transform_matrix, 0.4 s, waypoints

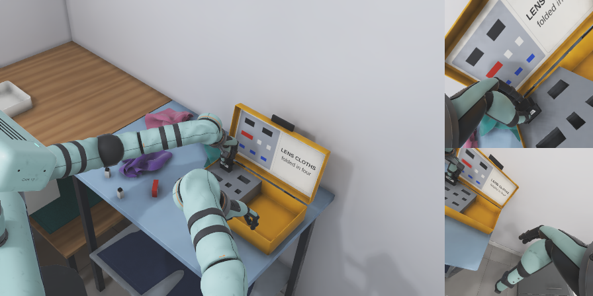R 515 -58 1083, 0 0 -100, 100 0 0, 81, tips 13 -10 103, 18 89 104, 3 90 105. L 715 335 897, 0 0 -100, -92 -39 1, 15, tips 13 -23 104, 18 -50 106, 3 -51 105. Base. Camera 159 -637 1910, 36 66 -65, 90 -44 6
right matrix: 0.000 1.000 -0.002 0.515 1.000 0.000 -0.002 -0.058 -0.002 -0.002 -1.000 1.083; gripper: 0.081; thumb: 0.013 -0.010 0.103; index: 0.018 0.089 0.104; middle: 0.003 0.090 0.105
left matrix: 0.395 -0.919 -0.005 0.715 -0.919 -0.395 -0.002 0.335 0.000 0.005 -1.000 0.897; gripper: 0.015; thumb: 0.013 -0.023 0.104; index: 0.018 -0.050 0.106; middle: 0.003 -0.051 0.105
base: 0.000 0.000 0.000

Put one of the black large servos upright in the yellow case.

right matrix: 0.000 1.000 -0.002 0.516 1.000 0.000 -0.001 -0.058 -0.001 -0.002 -1.000 1.083
left matrix: 0.394 -0.919 -0.004 0.715 -0.919 -0.394 -0.001 0.336 0.000 0.004 -1.000 0.894; gripper: 0.000; thumb: 0.015 -0.043 0.098; index: 0.017 -0.035 0.100; middle: 0.004 -0.045 0.102
